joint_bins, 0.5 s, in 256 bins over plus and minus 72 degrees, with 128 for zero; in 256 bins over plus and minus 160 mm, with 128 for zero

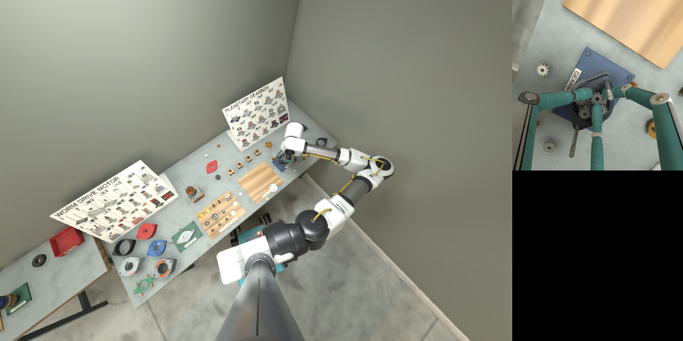R joints 70 75 -73 132 80 -88 36, 449 -330 56, 2 1 -100, 94 34 2, 16, tips 0 -15 199, 12 6 199, -13 6 200. Torso joints 313. Base. Camera 84 -28 1012, 34 -11 -93, -33 -94 0

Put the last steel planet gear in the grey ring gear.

128 128 128 128 128 128 128 33 128 122 129 134 131 129 122 131 129 128 128 128 128
